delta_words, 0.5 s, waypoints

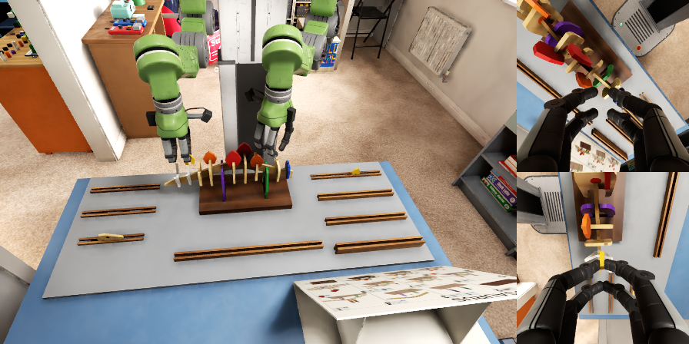R -183 494 505, -1 100 1, 12 1 -99, 0, tips 18 -8 145, 18 7 146, -18 5 145, -18 -5 145. L 56 481 534, 0 100 -2, 62 2 79, 14, tips 18 15 146, 18 -15 147, -18 -14 147, -18 15 146. Base. Camera 698, 3 74 68, 100 -4 0

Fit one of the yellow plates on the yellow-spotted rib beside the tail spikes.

R right 22 down 14 near 6 tipaway 0t500525485i500464475m500467477r500533477 L right 10 down 15 away 4 tipaway 1 cw 21 open 1t500500500i500500500m500500500r500499500 B500500500
